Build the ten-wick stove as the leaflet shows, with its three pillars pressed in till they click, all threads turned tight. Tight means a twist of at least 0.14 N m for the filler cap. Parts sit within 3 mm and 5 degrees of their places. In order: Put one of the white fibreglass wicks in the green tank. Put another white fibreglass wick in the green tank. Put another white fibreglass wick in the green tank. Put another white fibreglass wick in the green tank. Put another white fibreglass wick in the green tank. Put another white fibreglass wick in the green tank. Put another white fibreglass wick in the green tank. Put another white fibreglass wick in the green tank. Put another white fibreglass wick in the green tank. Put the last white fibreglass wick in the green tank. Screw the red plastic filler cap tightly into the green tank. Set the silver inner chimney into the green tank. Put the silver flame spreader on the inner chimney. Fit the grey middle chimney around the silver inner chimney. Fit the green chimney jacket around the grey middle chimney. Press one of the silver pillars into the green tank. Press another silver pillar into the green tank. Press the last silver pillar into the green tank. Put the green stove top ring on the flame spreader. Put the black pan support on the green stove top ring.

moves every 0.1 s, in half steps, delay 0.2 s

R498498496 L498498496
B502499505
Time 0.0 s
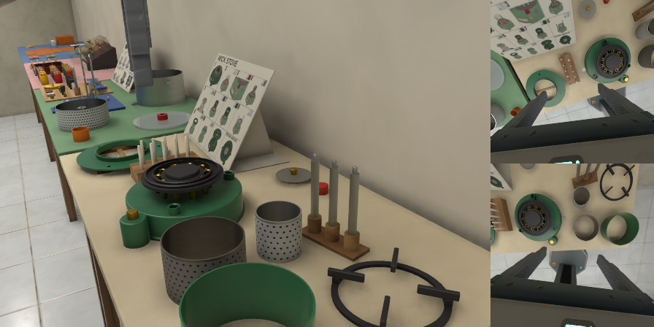C522 R457532424500600500528500404128e486477345 L436531530500600500528500404128e352458546

B508496518
B516492535
B524489550
B529487560
B532486566
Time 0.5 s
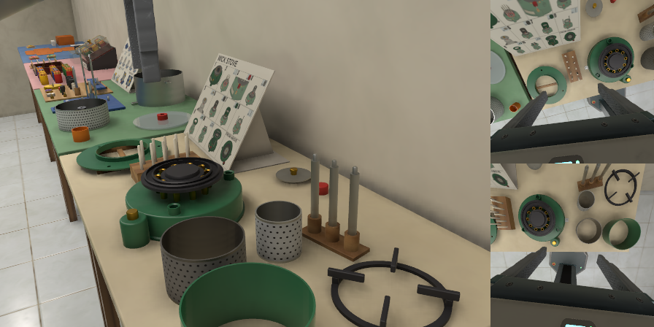C522 R460531433500600500537500407128e496477357 L429531536500600500537500407128e345458545

B531486566
L494496497 B528487560
B522490550
B516493535
B508496518
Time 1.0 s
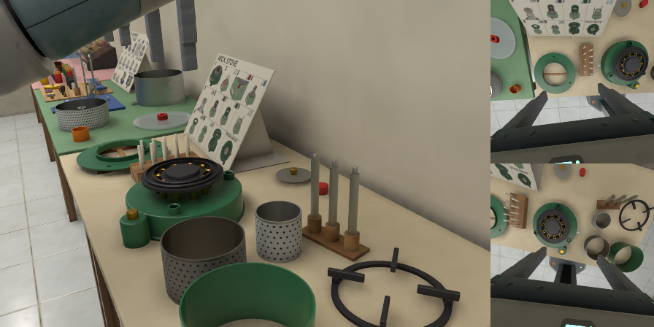C522 R465532455500600500557500418128e517476389 L412531549500600500557500418128e327458538

hold
hold
hold
hold
hold
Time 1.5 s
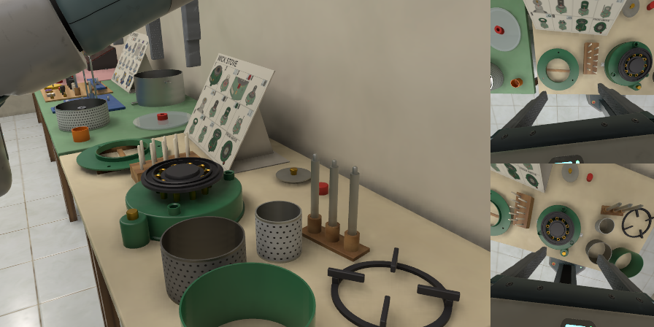C522 R465531458500600500559500420128e519476394 L408531550500600500559500420128e324458536

hold
L498496497
L493496497500498500500
L488498501
L483500504502496499500
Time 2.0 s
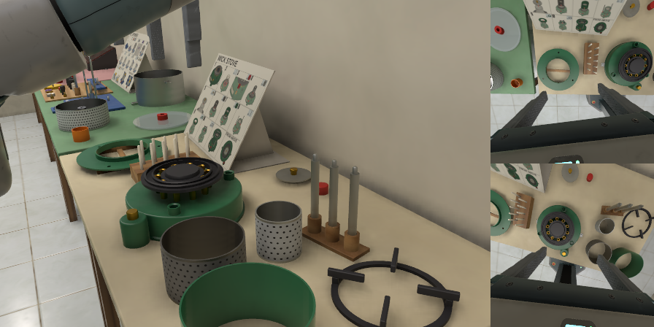C522 R465532458500600500559500420128e519477394 L408531550500600500560500420128e324458536

L480500506501494497500
L475500509501492497500e478508496
L471500510499490498500e475508495
L466502513499488498500e472510494
L461506514499486498500e466518496
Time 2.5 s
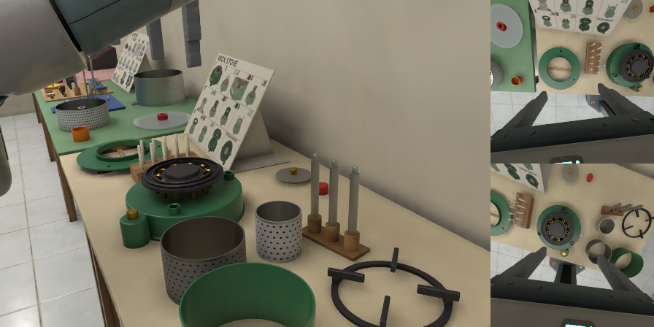C522 R465532458500600500559500420128e519477394 L404531552501600500563499422128e320460536

L457508514498486497500e461522495
L456512513498484497500e458526494
L453514512497484495500e456530496
L452518511497484495500e455538497
R499498496 L453522509497484495500e455542497
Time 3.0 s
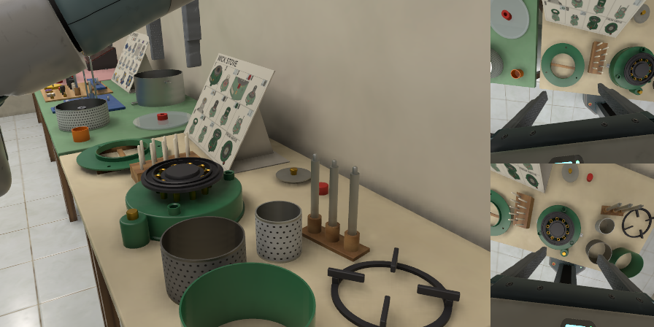C522 R465532458500600500559500420128e519477394 L396534556504600498571496429128e311465535

L454528507495484496500e455546497
L457532504494484494500e457550497
L461536502491484494500e458554499
L466540499491484494500e462560501
L471544496489486495500e467566505
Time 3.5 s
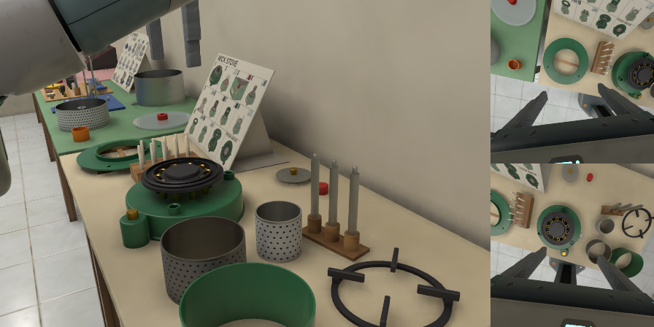C522 R465532458500600500559500420128e520477394 L387540558509599495578490438128e301475534

L477548491489488495500e474570508
L484550487489490495500e477574508
L493552483489492495500e483576511
L503554479488492493500e489580512
L512554475487494494500e499580517
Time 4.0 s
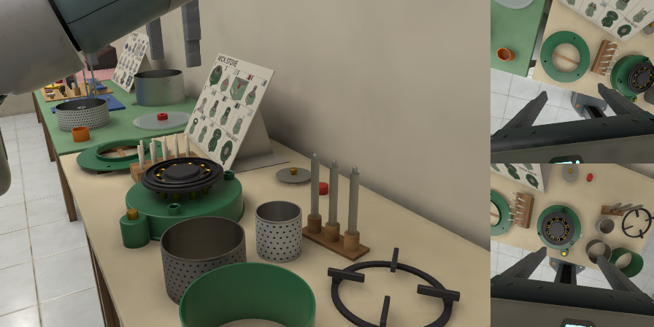C522 R465532458500600500559500420128e520477394 L383550557514598488582482446128e294489535

L520554472488498496500e507588522
L528552470488500496500e518590527
L538550467491502497500e526588528
L546546465491504497500
L552542463493506497500e543576532
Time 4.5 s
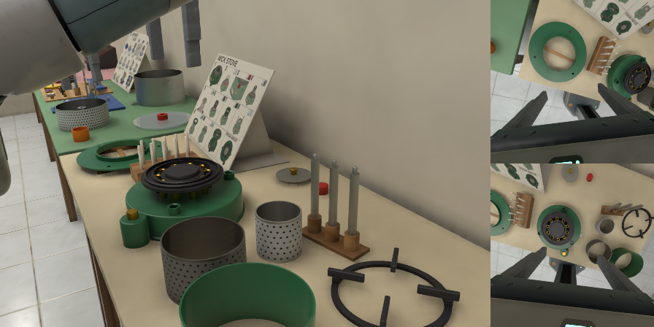C522 R465532458500600500559500420128e520477394 L387561552518596480583474450128e295505538

Re498500504 L557536460493508497500e550568532
L562532459494510499500e555562533
L565526457496512498500e565554533
L569522456497514499500e572542536
L568516457501514502500e575534534
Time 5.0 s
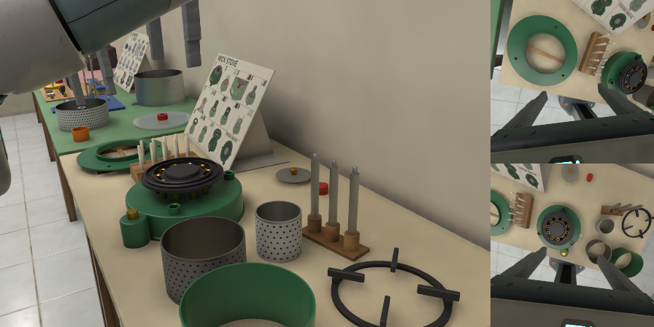C522 R465532458500600500559500420128e520476394 L399569545518595474579471446128e305518544

L566510458502514503500e577526533
L564504460504516502500e576516531
L563502461507516503500e582508529
L560498465507516503500e578500527
L557494467509514503500e579492524
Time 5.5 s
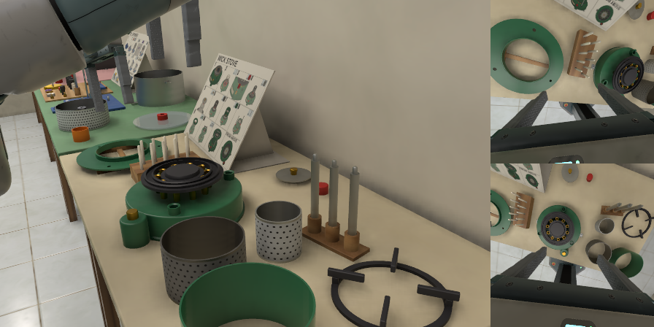C522 R465532458500600500559500420128e519476394 L412571537513596474574473438128e319523550

L552492470511514505500e578486523
L548490471512514504500e575480519
L546488475513514506500e574478518
L541486478515512504500e565474514
L537484480515512504500e561470512
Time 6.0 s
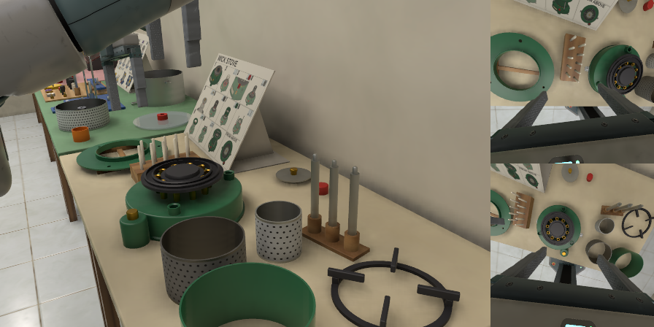C522 R465532458500600500559500420128e519476394 L423570531508598480568480429128e334520555

L531484482515510504500e557468510
L529484486515510504500e556468508
L526484488512508504500e550472507
Re501504502 L522484490512508504500e545470503
L518484491512506504500e540468502
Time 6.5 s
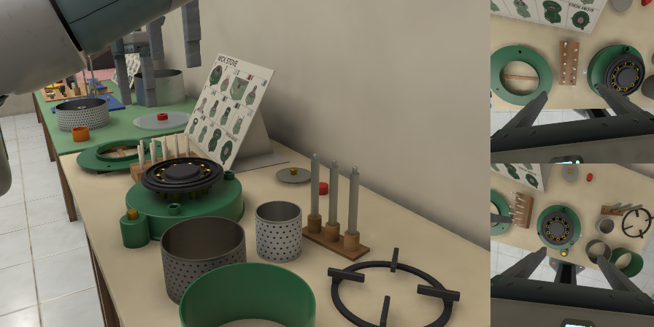C522 R465532458500600500559500420128e519476394 L429568529503599490563490423128e346514557

L516486492512506504500e537470502
L513486494511504502500e533472499
L511486495508504502500e526476499
L508488497508502502500
L507492496506502501500
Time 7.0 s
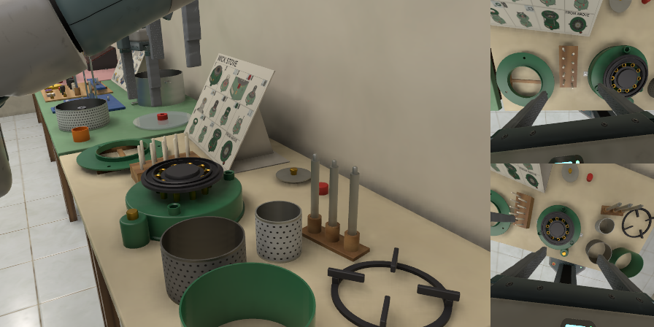C522 R465532458500600500559500420128e519477394 L433565528501600497560497420128e352508557

L505494497
hold
L501496497
hold
hold
hold
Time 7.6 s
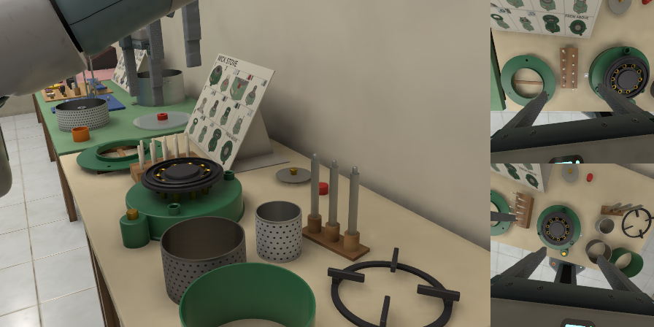C522 R465532458500600500559500420128e519476394 L434564528500600499559499419128e354506557

hold
L498496494
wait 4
R513514506500500500460 L499516496
R530532513500500500460 L498538497501502502460
R555558526500500500460 L498572497501502502460
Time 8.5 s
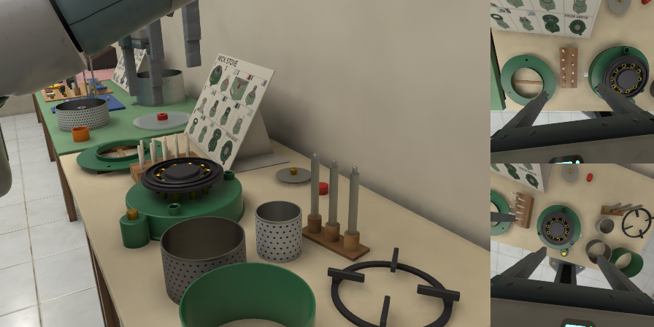C522 R465532458500600500559500420128e519477394 L434564527500600499559499419128e354506557

R575578537500500500465 L499596498503502501460e501538502
R589592544 L499604498502500499460
R594600548 L501596497502500499460
R597602548 L498574497500500500475
R598602550e512570504 L498552497
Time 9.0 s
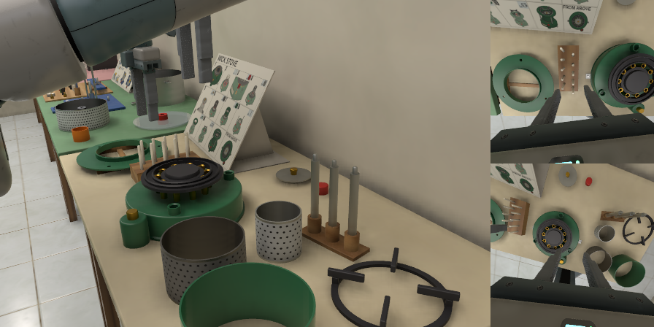C522 R478545465499600499559500420054e524489394 L433580527500600500559500419035e354513557

R600604549 L498528497
R600602549 L501514497
R598604550 L501504497
R598604550
R599604552
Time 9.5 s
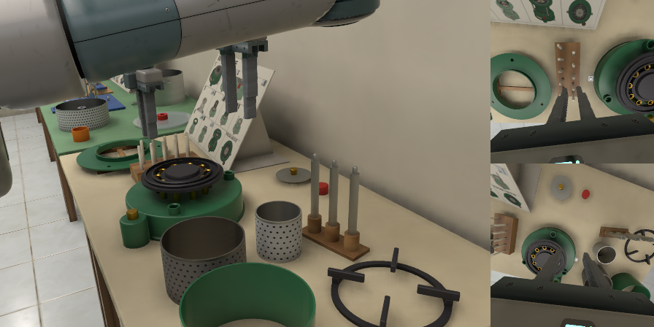C522 R498566475499600499559500420054e525503396 L433589527499600500559500419023e354517557

R600602549
R598602550
R598602550
R599602552
R598600550
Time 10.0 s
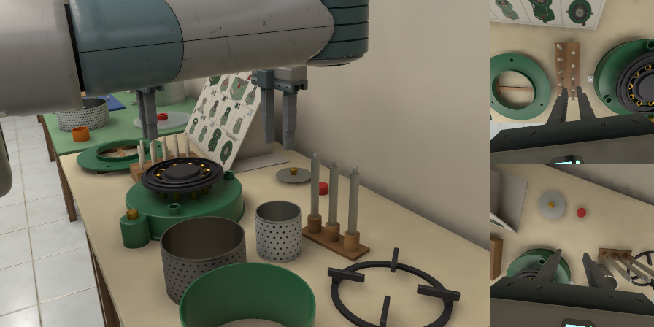C522 R517587486499600499559500420054e523516403 L433589527499600500559500419023e354517557

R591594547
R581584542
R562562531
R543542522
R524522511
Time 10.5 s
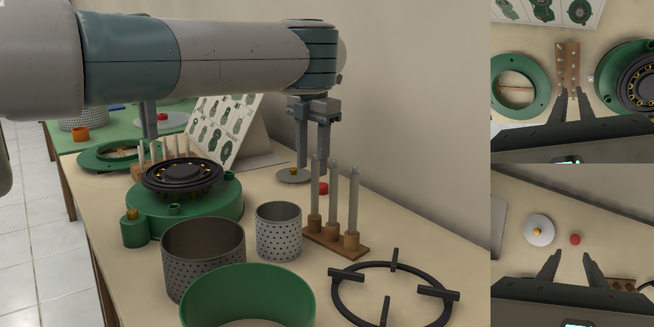C522 R536607496499600499559500420054e513527416 L433589527499600500559500419023e354517557

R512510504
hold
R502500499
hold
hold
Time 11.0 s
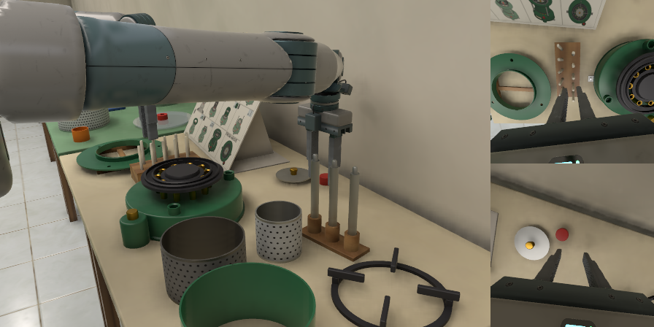C522 R540611498500600499559500420054e510529419 L433589527499600500559500419023e354517557

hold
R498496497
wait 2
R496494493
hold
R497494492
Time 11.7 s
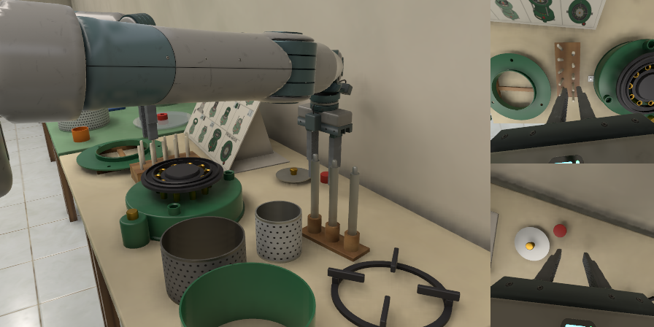C522 R540611498500600499559500420054e510529419 L433589527499600500559500419023e354517557

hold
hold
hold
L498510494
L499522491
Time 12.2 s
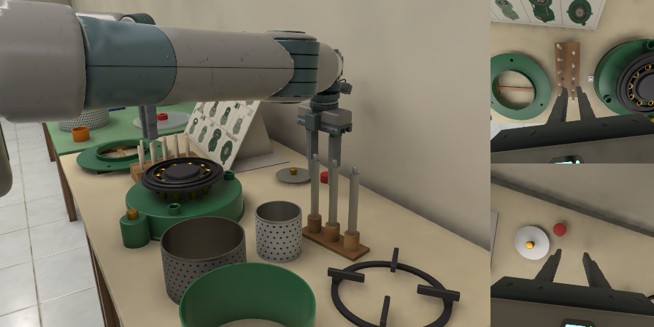C522 R540611498500600499559500420054e511529418 L433589527499600500559500419023e354517557

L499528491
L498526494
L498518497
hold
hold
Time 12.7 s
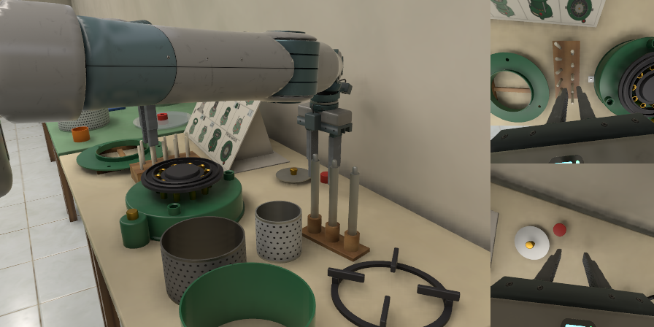C522 R540611498500600499559500420054e511529418 L433594526499600500559500419023e355519557

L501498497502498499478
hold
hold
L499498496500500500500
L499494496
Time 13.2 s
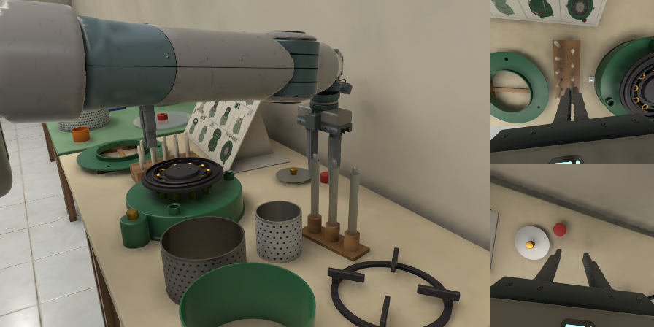C522 R540611498500600499559500420054e511529418 L433594526500600501559501419007e355520557

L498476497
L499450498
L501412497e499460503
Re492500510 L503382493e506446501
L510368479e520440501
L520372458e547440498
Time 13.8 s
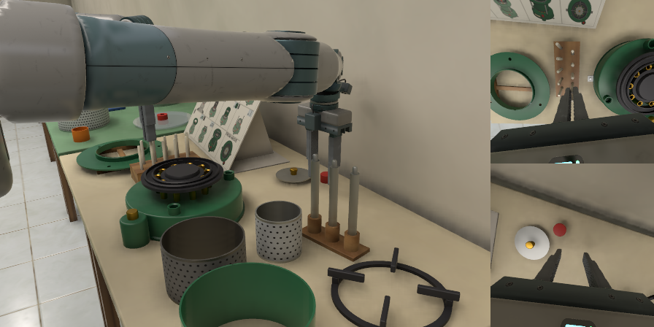C522 R540611498500600499559500420054e511529418 L433586526500600500559500419007e354514557

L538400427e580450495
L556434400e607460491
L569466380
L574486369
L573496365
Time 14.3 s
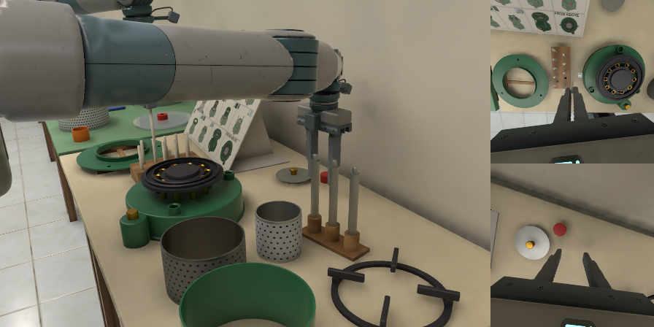C522 R540611498500600499559500420054e511528419 L440566515500600501559501419007e370504556

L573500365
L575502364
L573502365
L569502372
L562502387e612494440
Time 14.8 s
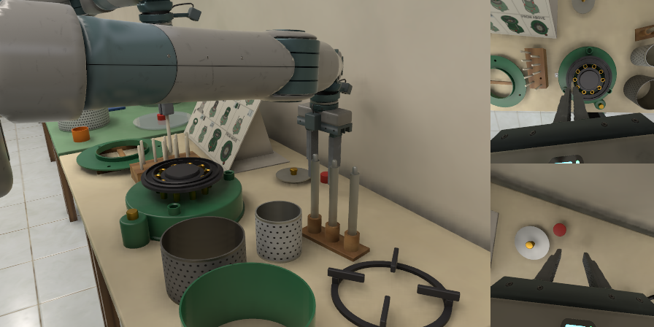C522 R540611498500600499559500420054e511528419 L455565489499600501559501419007e400502547

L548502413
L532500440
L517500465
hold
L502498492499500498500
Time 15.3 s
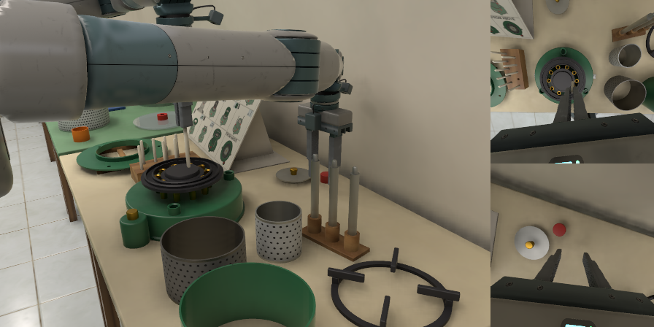C522 R540611498500600500559500420054e511528419 L466566470499600501559501419007e417501537

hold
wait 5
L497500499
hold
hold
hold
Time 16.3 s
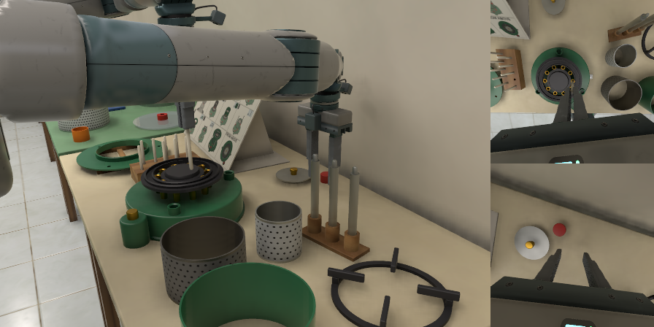C522 R540611498500600500559500420054e511528419 L466566469500600500559500419007e417501537

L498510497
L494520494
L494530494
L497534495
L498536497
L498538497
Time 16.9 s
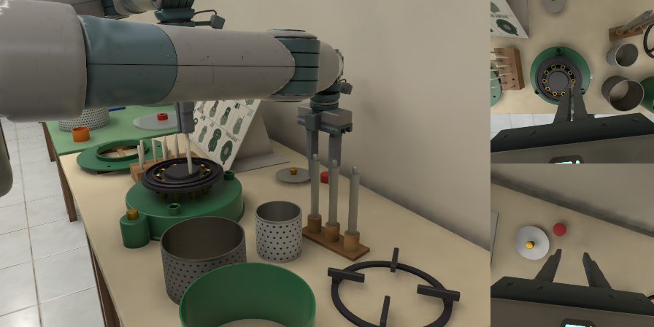C522 R540611498500600500559500420054e511528419 L466569468500600500559500419007e417504537

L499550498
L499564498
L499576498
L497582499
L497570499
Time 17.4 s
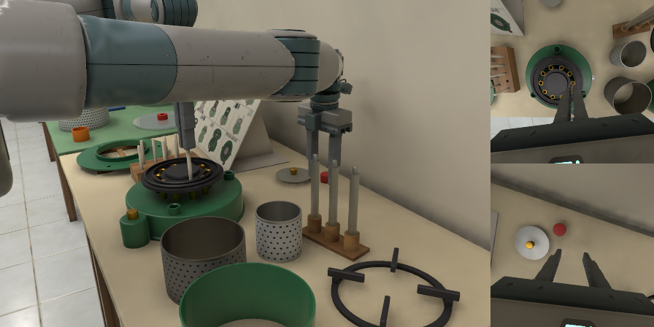C522 R540611498500600500559500420054e511528419 L466579468500600500559500419007e418511538

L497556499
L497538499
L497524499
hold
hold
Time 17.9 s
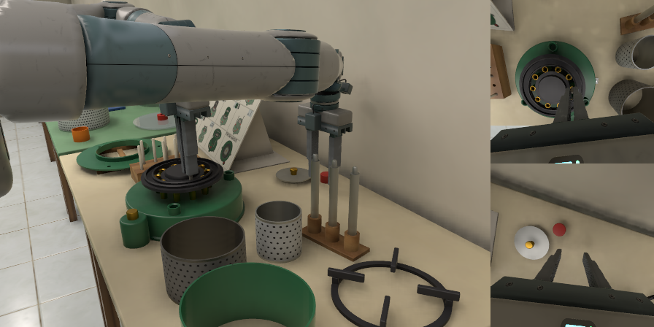C522 R540611498500600500559500420054e511528418 L466592468500600500559500419007e418519538

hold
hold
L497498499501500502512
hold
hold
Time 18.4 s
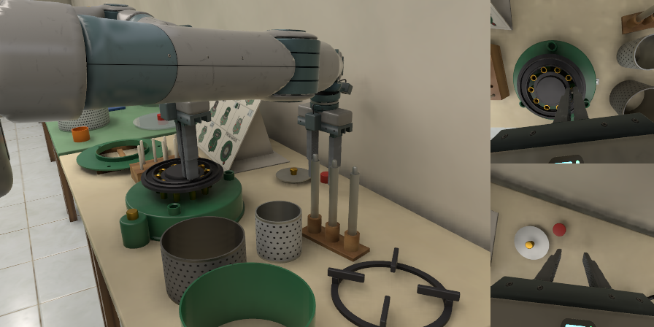C522 R540611498500600500559500420054e511528419 L466593468500600500559500419009e418519538

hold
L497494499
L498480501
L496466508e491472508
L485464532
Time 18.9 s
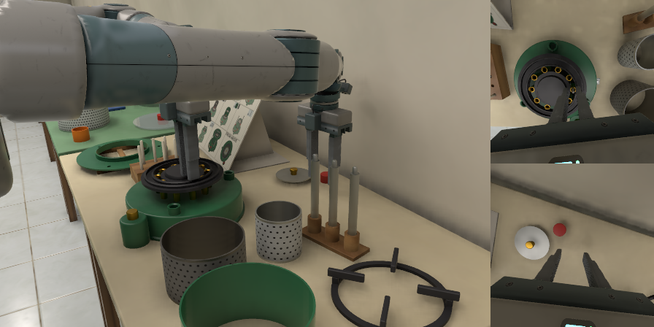C522 R540611498500600500559500420054e511528419 L465592468500600500559500419019e418519537

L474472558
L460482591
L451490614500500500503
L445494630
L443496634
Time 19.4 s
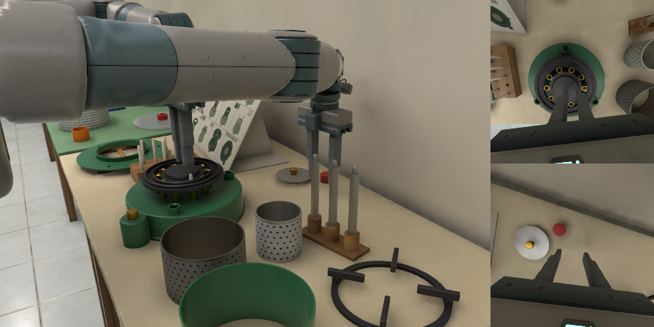C522 R540611498500600500559500420054e511528418 L461587481500600500559500419022e406515545

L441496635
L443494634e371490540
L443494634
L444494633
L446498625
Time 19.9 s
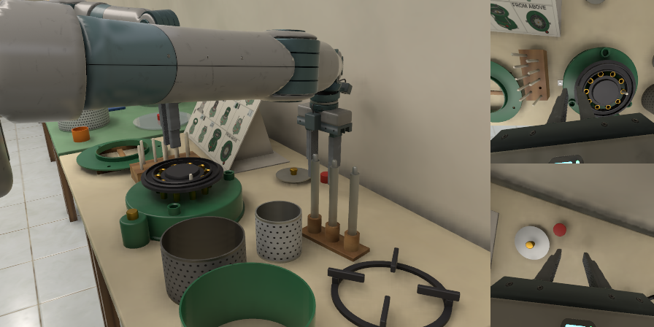C522 R540611498500600500559500420054e511528418 L449587508500600500559500419022e378514555

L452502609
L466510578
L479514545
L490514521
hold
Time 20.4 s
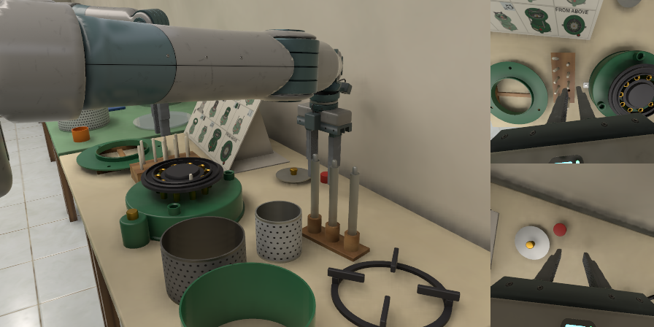C522 R540610498500600499559500420054e511528418 L441588529500600500559500419022e361514557

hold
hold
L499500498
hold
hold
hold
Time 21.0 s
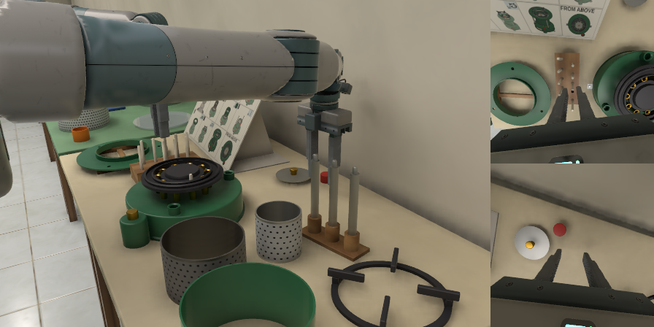C522 R540611498500600499559500420054e511528418 L440589530500600500559500419022e360515557

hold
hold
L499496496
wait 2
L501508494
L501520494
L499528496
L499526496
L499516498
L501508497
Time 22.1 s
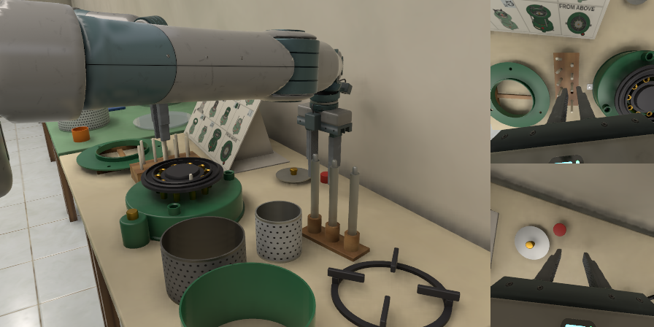C522 R540611498500600499559500420054e511528418 L440592530500600500559500419022e361517557

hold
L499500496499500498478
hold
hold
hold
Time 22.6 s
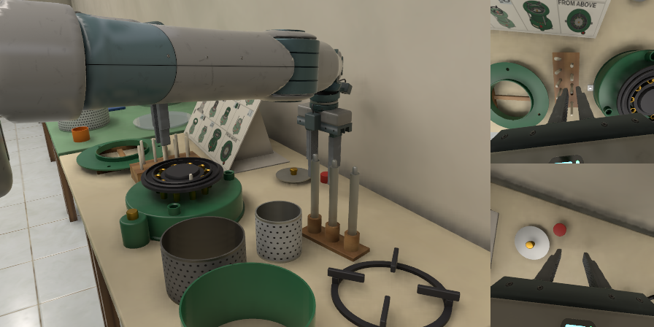C522 R540611498500600499559500420054e511528418 L441594530500600500559500419007e360518557

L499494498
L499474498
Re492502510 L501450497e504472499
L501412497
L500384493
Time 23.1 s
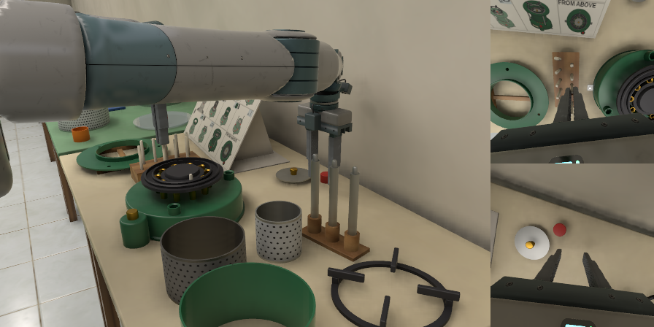C522 R540611498500600499559500420054e511528418 L440593530500600499559499419007e360516557

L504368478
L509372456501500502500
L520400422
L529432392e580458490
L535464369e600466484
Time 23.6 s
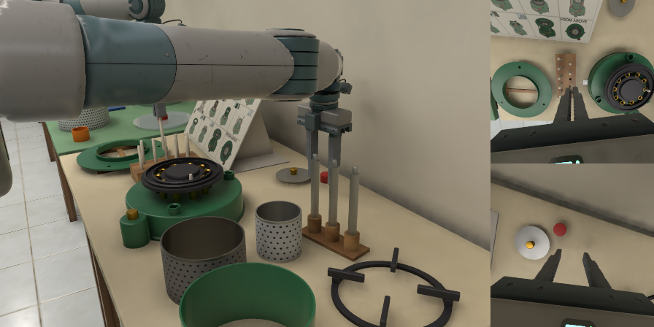C522 R540610498500600499559500420054e511528419 L441570526501600500559500419007e363505557

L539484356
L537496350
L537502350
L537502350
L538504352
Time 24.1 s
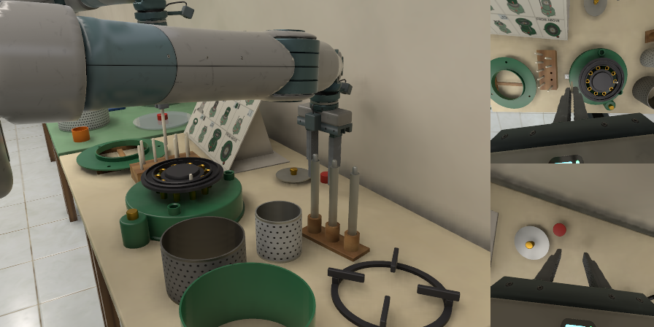C522 R540611498500600499559500420054e511528419 L449564500500600501559501419007e386500552

L535502361
L531502376
L523500405
L515500432
L508500461
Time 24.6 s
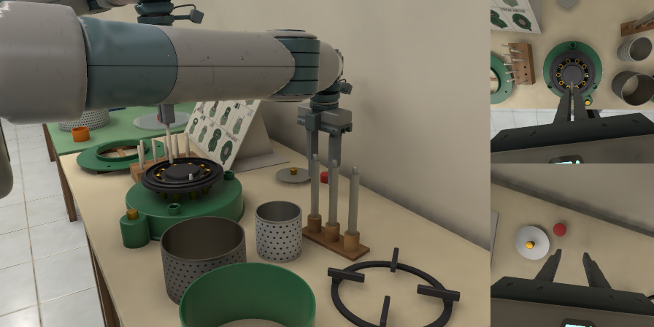C522 R540611498500600499559500420054e511528419 L456565473500600501559501419007e410498541

L504500481
hold
L499498496
hold
hold
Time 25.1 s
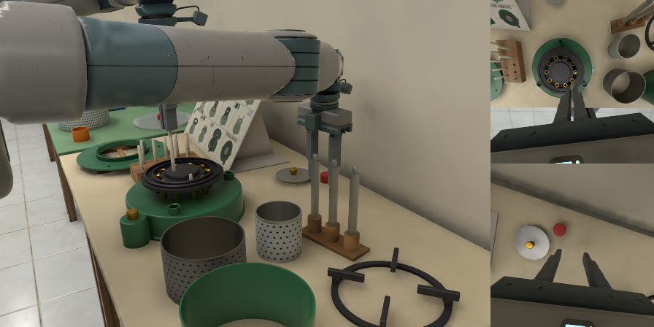C522 R540611498500600500559500420054e511528418 L458566466500600500559500419007e414498539

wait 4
L497498499
hold
hold
L499500498
hold
hold
L501510497
L499520496
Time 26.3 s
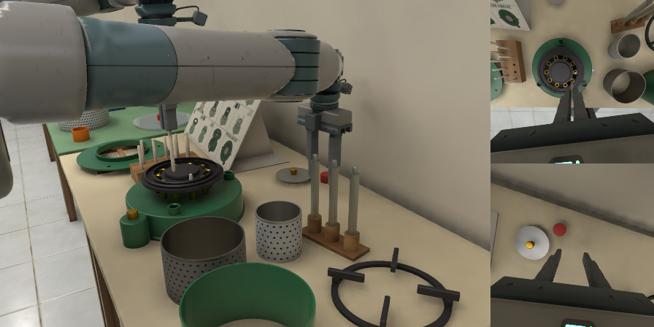C522 R540611498500600500559500420054e511528418 L458566467500600500559500419007e414498539

L499530496
L501534497
L499536498e501522504
L499538498
L499548498
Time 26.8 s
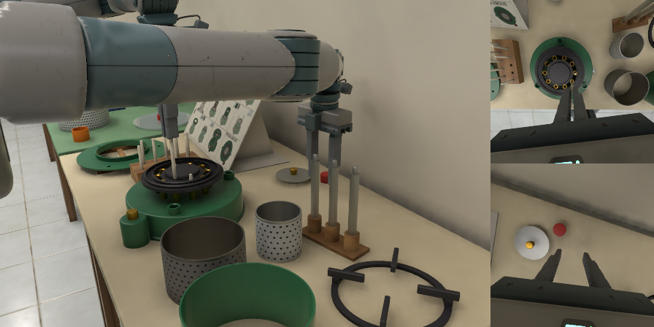C522 R540611498500600500559500420054e511528418 L458571466500600500559500419007e415501539

L499562498
L499578498
L499582498
L498574497
L498556497
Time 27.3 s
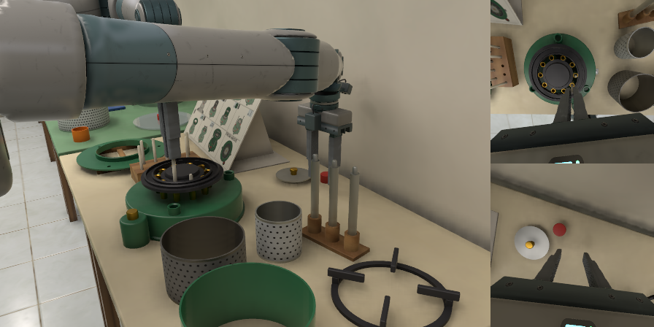C522 R540611498500600500559500420054e511528419 L458584466499600500559500419007e416510539

L499538498
L499522498
L501510497
hold
hold
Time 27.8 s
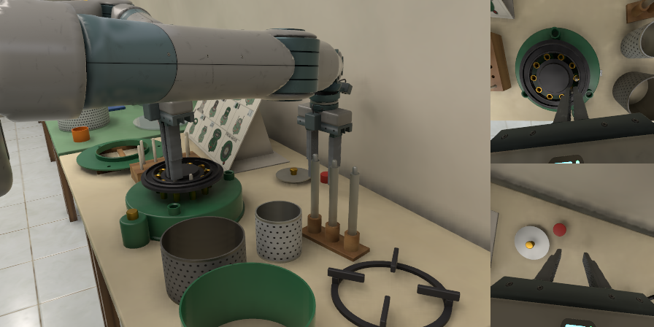C522 R540611498500600500559500420054e511528419 L458592466500600500559500419007e416516539

hold
L501500497500500500512
hold
hold
hold
L497494499
